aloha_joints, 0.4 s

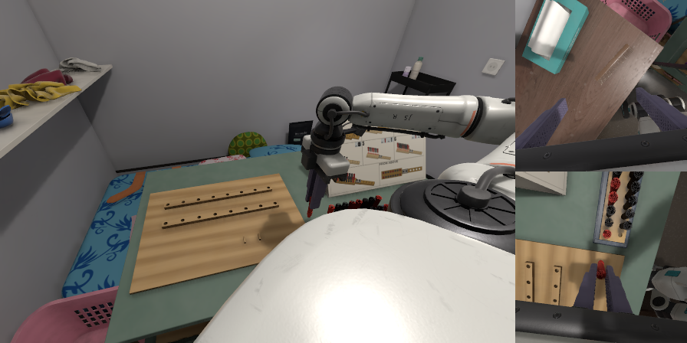R joints 81 117 -83 129 -88 86 -37, 228 -482 895, 0 0 -100, -76 65 0, 16. L joints -42 130 44 82 119 -89 19, 491 385 1043, 0 0 -100, 0 -100 0, 128. Torso joints 325. Base. Head -55 38. Camera 119 -71 1307, 45 -65 -62, -82 -57 0
[-0.732, 2.275, 0.765, 1.423, 2.083, -1.553, 0.338, 1.00, 1.422, 2.036, -1.457, 2.251, -1.534, 1.510, -0.644, 0.12, 0.325, 0.000, 0.000, 0.000, -0.960, 0.664]

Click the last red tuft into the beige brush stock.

[-0.737, 2.274, 0.763, 1.427, 2.080, -1.545, 0.340, 1.00, 1.442, 2.272, -1.596, 2.303, -1.590, 1.428, -0.832, 0.10, 0.329, 0.000, 0.000, 0.000, -0.960, 0.664]
